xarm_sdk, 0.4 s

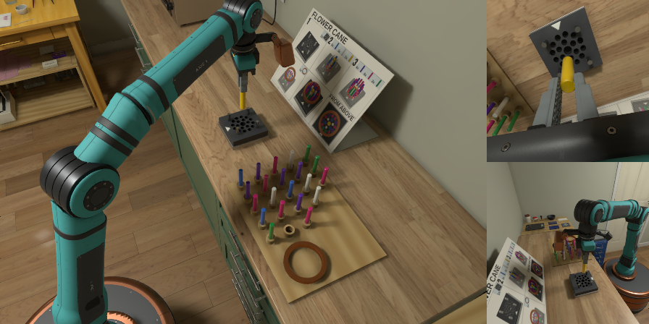R 646 461 198, 0 0 -100, 0 100 0, 17. Camera 444 -363 861, 15 62 -77, 97 -24 0
arm.set_servo_cartesian([646.2, 460.9, 198.4, -180.0, 0.0, 180.0])
arm.set_gripper_position(129)

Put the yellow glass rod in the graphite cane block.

arm.set_servo_cartesian([647.1, 459.4, 141.8, -180.0, 0.1, 180.0])
arm.set_gripper_position(2)
